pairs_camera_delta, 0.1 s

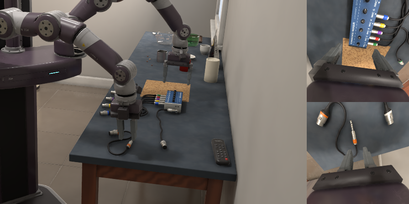R -85 111 1475, 2 92 39, 98 6 -21, 32. L 102 -94 1950, -8 93 36, -99 -11 6, 94. Camera 701, 8 -93 -36

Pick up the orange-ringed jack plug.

R: position x=-1 y=+14 z=+5 | L: position x=-1 y=+14 z=+5
